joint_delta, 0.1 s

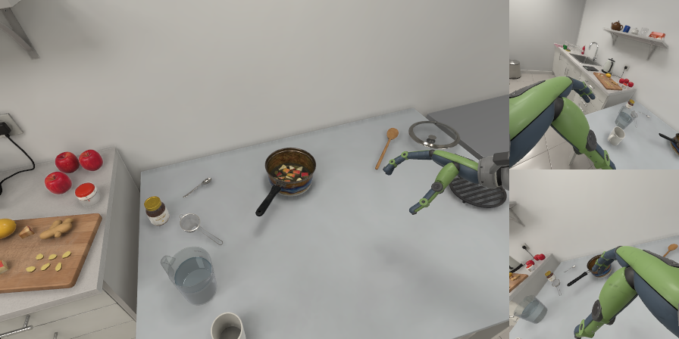R joints 69 -17 -10 128 81 46 -58, 318 -633 1099, 74 29 -60, 40 -92 5, 106, tips 15 -20 143, 23 102 144, 6 102 144. L joints -37 -6 -4 134 67 -11 -22, 483 -13 1168, 24 -75 -62, -97 -22 -12, 118, tips 15 27 141, 23 -110 144, 6 -110 144. Torso joints 407. Camera 483 -105 1636, 25 -68 -69, -96 -26 -9

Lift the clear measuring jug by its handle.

R495523517483474478516481t500511501i500488500m500488500 L501500501499505500495500
